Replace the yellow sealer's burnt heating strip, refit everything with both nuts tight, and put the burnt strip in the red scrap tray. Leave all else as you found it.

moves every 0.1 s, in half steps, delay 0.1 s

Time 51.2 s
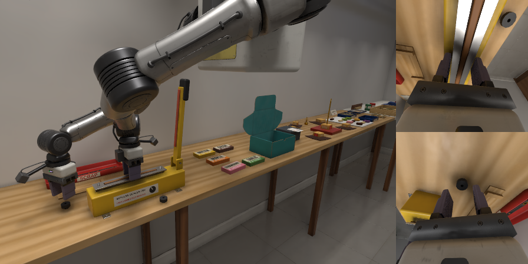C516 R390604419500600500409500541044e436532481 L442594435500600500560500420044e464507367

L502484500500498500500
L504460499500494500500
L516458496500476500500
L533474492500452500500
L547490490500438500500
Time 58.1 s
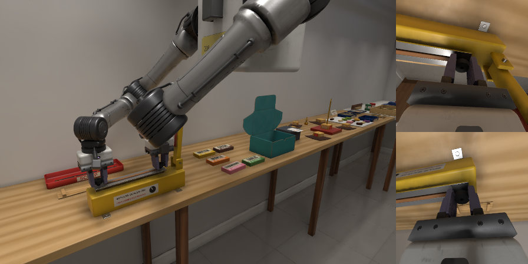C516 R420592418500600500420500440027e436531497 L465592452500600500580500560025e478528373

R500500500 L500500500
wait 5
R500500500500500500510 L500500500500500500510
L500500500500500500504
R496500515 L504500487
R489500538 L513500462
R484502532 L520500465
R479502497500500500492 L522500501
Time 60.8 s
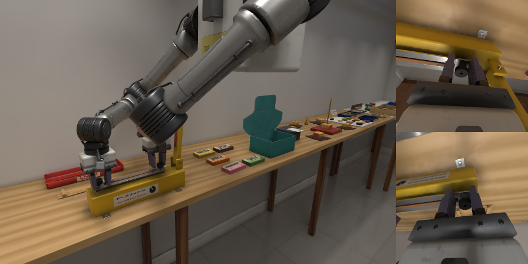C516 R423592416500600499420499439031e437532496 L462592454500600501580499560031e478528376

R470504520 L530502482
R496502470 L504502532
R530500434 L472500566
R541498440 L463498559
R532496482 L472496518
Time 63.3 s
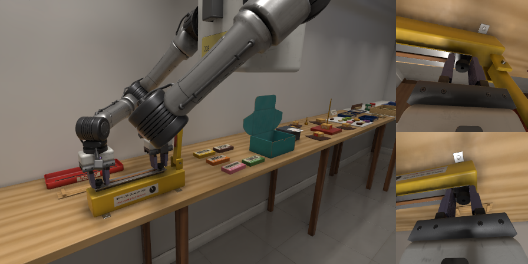C516 R420592419500600499420499440031e436531498 L465592451500600501580499560031e479529372

R499502478 L501502524
R529500442 L469500560e488490564
R541498442 L461498559
R531496476 L473496522
R501498522 L499496478
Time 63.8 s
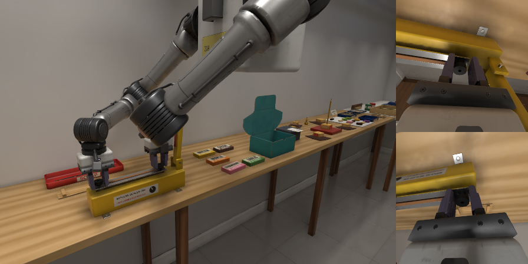C516 R421593416501600501420501440030e437532494 L463593455500600499579501561031e478528378

R469500560 L531500442
R458502564 L541502444
R471504524 L528502480
R499502478 L501502524
R531500442 L471500560
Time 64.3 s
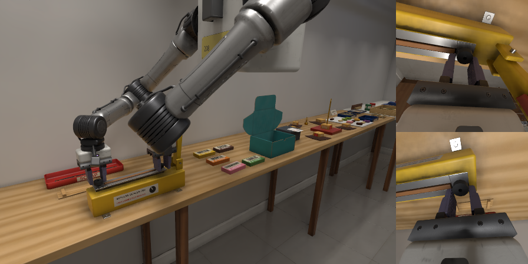C516 R417592422500600499420500440029e436530500 L467592448500600501580500561029e480529369

R543498440 L463498555
R533498474 L476496517e489488524
R509498509 L496498488e492492487
R483500526 L515500478
R475500527 L522502479
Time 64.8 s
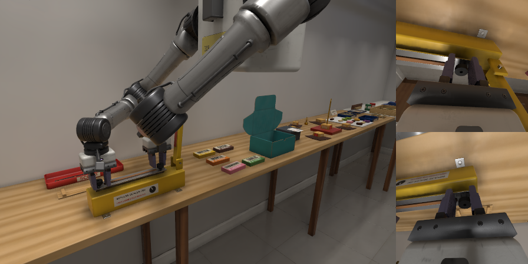C516 R423592415500600499421500439030e437532495 L462592455500600500580500560030e478527377

hold
L504500499
hold
R500500500
R498500500500500500471 L500500500500500500471
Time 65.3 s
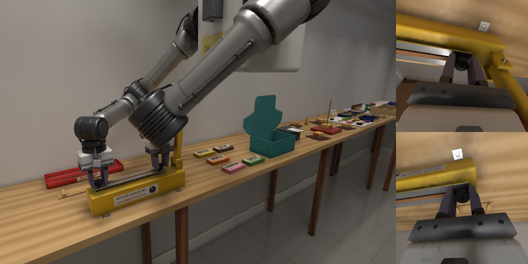C516 R420592418500600500420500440029e436531497 L465592452500600500580500560029e478528374

hold
R500500500
hold
hold
hold
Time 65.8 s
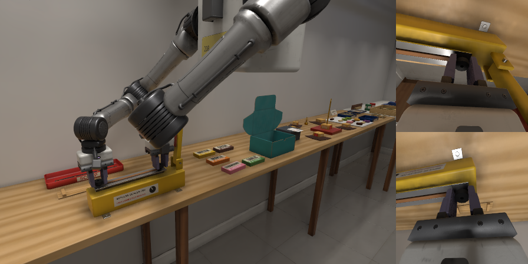C516 R420592418500600500420500440026e436531497 L465592452500600500580500560025e478528373

R500500500500520500500 L500500500500520500500
R500500500500554500500e512510498 L500500500500554500500
R500500500500582500500 L500500500500582500500
R500500500500592500500 L500500500498592500500
R502500500500572500500 L500500500498574500500
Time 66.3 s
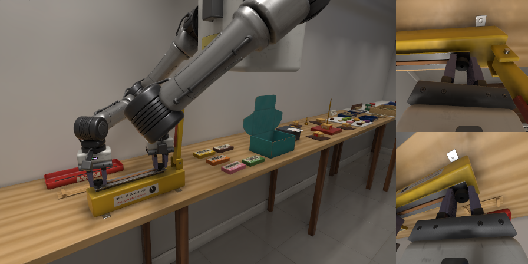C516 R420592419500600500405500469028e439533497 L465592452500600500595500532025e475524374

R502500500500536500500 L500500500500538500500
hold
hold
R500500500500528500500 L500500500500530500500
R500500500500554500500 L500500500500558502500
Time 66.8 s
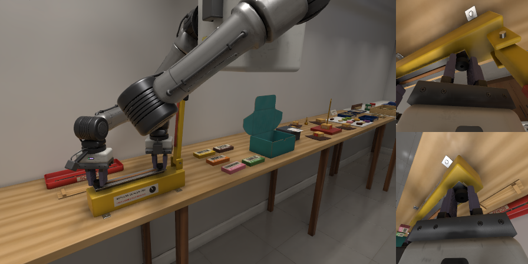C516 R420592418500600500400500501025e442536497 L465592452500600500600500500026e473521374

R500500500500566500500 L500500500498568502500e487484506
R502500500500562500500 L500500500498562500500e496496502
R500500500500542500500 L500500500500540500500
hold
hold
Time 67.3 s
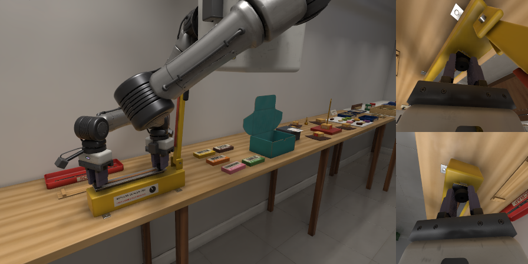C516 R420592419500600500411500545026e447540496 L465592452500600500589500454027e471519375

hold
R500500500500504500510 L500500500500500500510
R500500500500504500509 L500500500500500500509
hold
hold
hold
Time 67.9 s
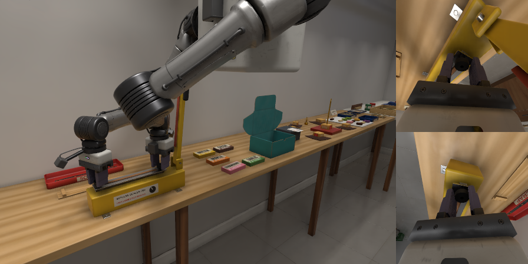C516 R420592419500600500412500547032e447540495 L465592452500600500588500453035e471519375

hold
R500500500500478500500 L500500500500478500500
R500500500500436500500 L500500500500436500500
R500500500500408500500 L500500500500408500500
R500500500502400500500 L500500500500400500500
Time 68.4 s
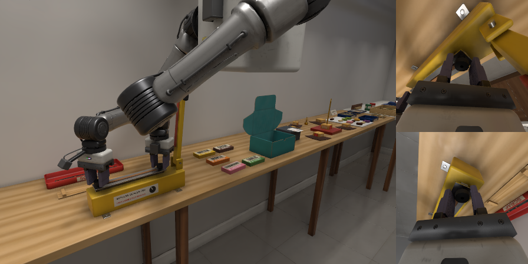C516 R420592418500600500402500519035e445538496 L465592452500600500598500481035e473521375

R500500500500398500500 L500500500500398500500
R500500500500398500500 L500500498500398500500e534536498
R500500502500420500500 L500500500500420500500
R500500500500462500500 L500500500500460500500
hold
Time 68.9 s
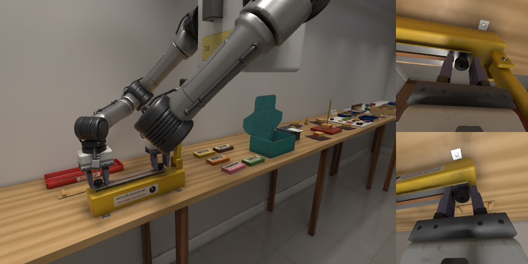C516 R420592419500600500420500440035e436531497 L465592452500600500580500559035e481531374

hold
R500500500500500500500
hold
hold
R500500500500500500494 L500500500500500500494
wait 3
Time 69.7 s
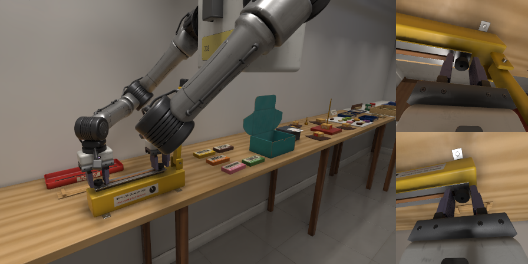C516 R420592418500600500420500440032e436531497 L465592452500600500580500560034e482531374

hold
hold
R496500513 L505500489
R486500534 L514500466
R482500533 L518500469
R483502510 L515502494
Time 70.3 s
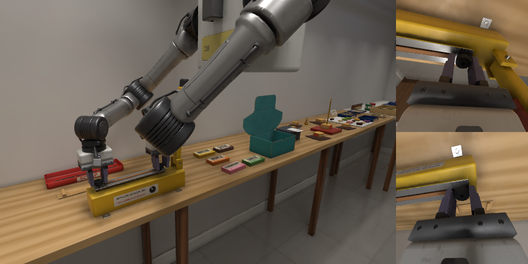C516 R418592421499600499420499439030e436530499 L466592449500600500580500560030e483532370

R503502475 L498502529
R531500440 L469500560
R541498440 L461496559
R531496474 L475494521
R503496522 L499496480e495494474
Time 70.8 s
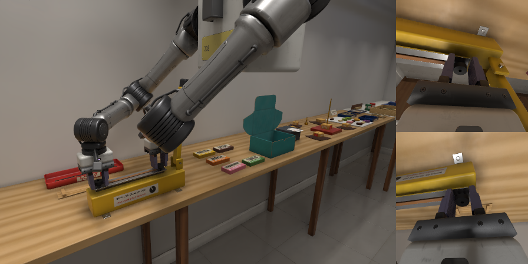C516 R421592416500600501421501439030e436531494 L463593454500600499579501561031e482531378

R469500560 L529500444e504502435
R452502567 L537502445
R466504531 L526502481
R497502480 L499500524
R531500442 L471500558
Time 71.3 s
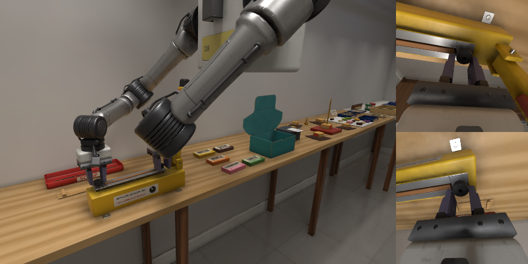C516 R417592422500600500420500439029e436529500 L468592448500600500579500561029e483532369

R541498442 L461498559502502500500
R533496474 L473496524
R507498509 L497498490
R483500526 L517500476
R477502527 L523502475
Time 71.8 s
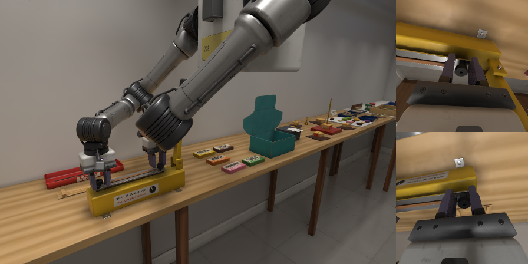C516 R423592415499600499421499439030e437532495 L462592455500600500580500561030e481531377

hold
R497500504
hold
hold
R500500500500500500471 L500500500500500500471
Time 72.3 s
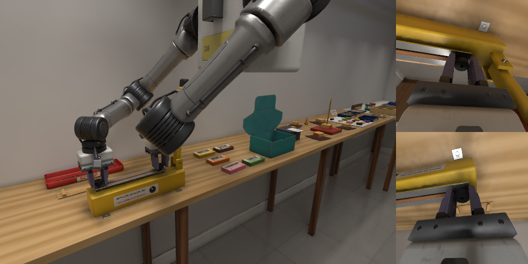C516 R420592418500600500420500440029e436531497 L465592452500600500580500560029e482532374

hold
hold
hold
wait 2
R500500500500520498500 L502500500500520500500
R500500500500554498500 L502500500500554500500
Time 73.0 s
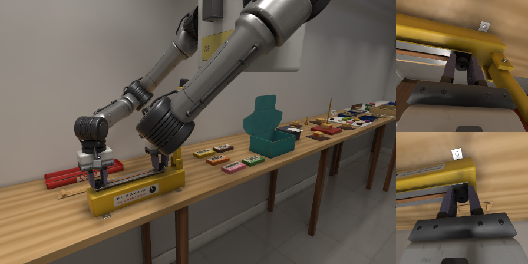C516 R420592418500600500420500440026e436531497 L465592452500600500580500560027e482532374

R500500500500580500500 L500500500500580500500e466464502
R502500500500588502500 L500500502500590500500
R500500500500572500500 L500500502500572500500
R500500500500538500500 L500500500500534500500
L500500498498510500500
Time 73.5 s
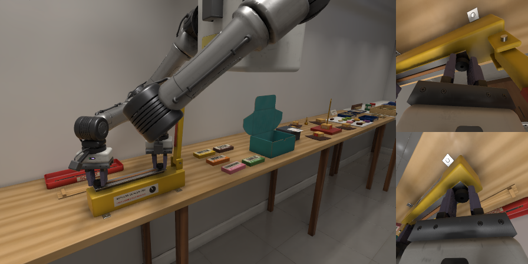C516 R420592418500600500400500491027e442536497 L465592452500600500600500507026e475525374

R500500500500504500500
hold
R502500500500516500500 L500500498500516500500
R502500500500542500500 L500500498500542500500
R502500500500560498500 L500500500500562500500
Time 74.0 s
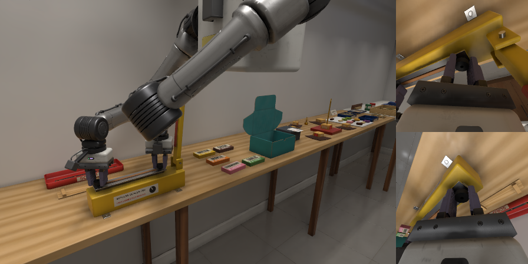C516 R420592418500600500400500504027e443536496 L465592452500600500600500496026e475524374

R500500500500566498500 L500500502500568502500
R500500500500550500500e513510494 L500500502500554502500
R500502500502524500500 L500500500500526500500
hold
R502500502500506500500
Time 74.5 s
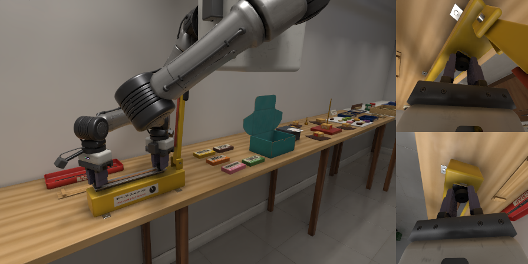C516 R420592418500600500411500545025e446539495 L465592452500600500588500453027e471519375

hold
hold
R500500500500500500500
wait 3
R500500500500500500519 L500498500500500500518
hold
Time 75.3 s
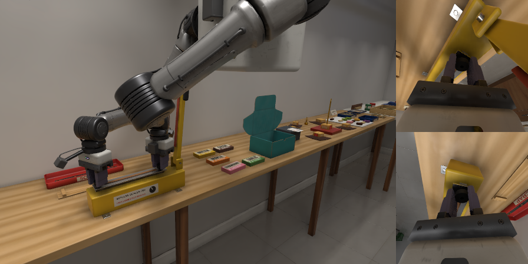C516 R420592418500600500411500546025e447540495 L465592452500600500588500453026e471519375

hold
hold
hold
hold
hold
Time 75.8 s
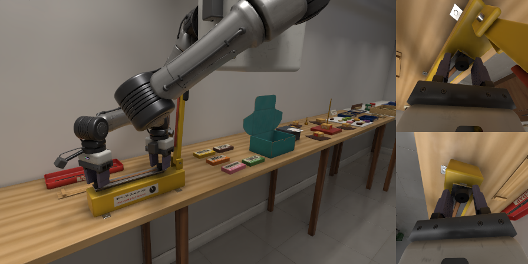C516 R420592418500600500411500546044e447540495 L465592452500600500588500453044e471519375

hold
R500492500 L500492500
R500474502500502500500 L500472500
R495456505500504500500 L503452492
R479444513 L509438473
R462444521 L516438454
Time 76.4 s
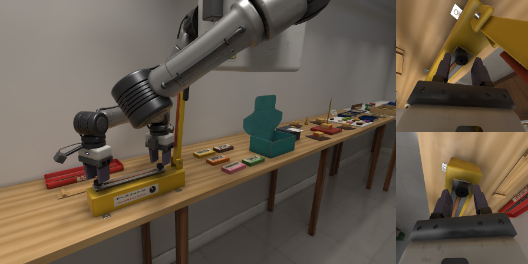C516 R419587419500600500412500547044e446539496 L465586452500600500588500453044e470517373

R449454527 L523448441
R446464531 L526460436
R457476526 L521470447
R470484518 L514480464
R485494510 L508490483
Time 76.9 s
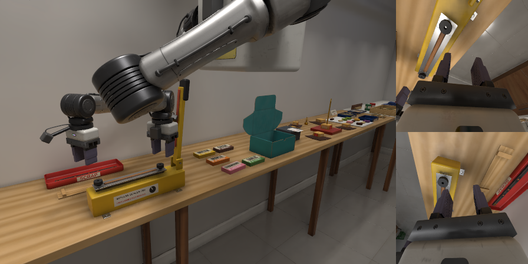C516 R408575425500600500412500548044e439533501 L470573437500600500588500453044e468510357

hold
hold
hold
hold
hold
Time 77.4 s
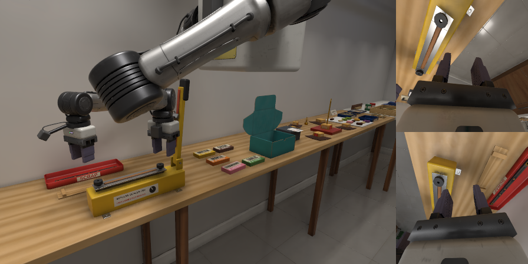C516 R406575427500600500412500548044e439532501 L471572435500600500588500453044e468510355

hold
hold
hold
hold
hold
